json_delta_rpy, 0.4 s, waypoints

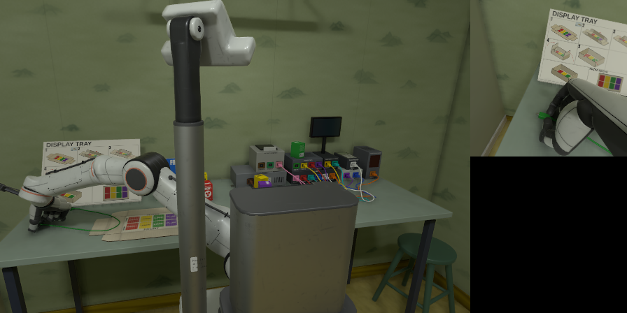R 568 699 818, 14 40 -91, 98 -21 6, 0, tips 25 51 154, 26 79 157, 9 62 90, -14 58 81, -31 59 73. Base. Camera -557 189 1391, 94 -22 -27, -22 -98 1

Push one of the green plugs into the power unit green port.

{"arm": {"position": {"x": 0.6, "y": -2.2, "z": 9.8}, "rotation": {"roll": 0.9, "pitch": 0.0, "yaw": -0.5}, "thumb": {"thumb_x": 3.0, "thumb_y": 24.0, "thumb_z": -13.0}, "index": {"index_x": 5.2, "index_y": -23.1, "index_z": -14.8}, "middle": {"middle_x": 0.0, "middle_y": 2.0, "middle_z": -2.0}, "ring": {"ring_x": 0.0, "ring_y": 2.0, "ring_z": -2.0}, "little": {"little_x": 0.5, "little_y": 0.1, "little_z": -0.6}}, "base": {"forward": 0.0, "left": -0.1, "turn_left": 0.0}}
